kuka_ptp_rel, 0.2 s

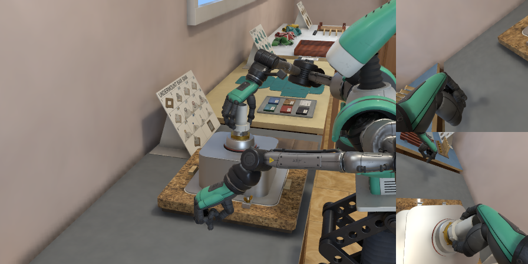R joints 99 45 -68 121 82 -76 29, 445 -27 1016, 0 0 -100, 68 74 -1, 49, tips 15 15 124, 21 79 125, 4 79 125, -12 73 122, -27 76 109. L joints 62 113 -59 130 76 -43 36, 421 415 904, 1 0 -100, -100 -9 -1, 0, tips 22 -44 81, 17 -48 125, 6 -43 75, -10 -40 66, -22 -38 60. Torso joints 190. Base. Camera 168 1330 1513, 28 -89 -36, -95 -30 0

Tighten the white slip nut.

R: PTP_REL {A1 4.32, A2 -3.84, A3 -4.15, A4 2.16, A5 -8.12, A6 -9.28, A7 24.96}
R: GRIP(35.2)
R: SET_thumb({thumb_x 0.1, thumb_y -6.8, thumb_z 1.9})
R: SET_index({index_x 0.3, index_y 5.6, index_z 1.0})
R: SET_middle({middle_x 0.0, middle_y 1.1, middle_z 0.5})
L: PTP_REL {A1 -0.05, A2 -0.01, A3 -0.11, A4 0.00, A5 -0.11, A6 0.10, A7 0.05}
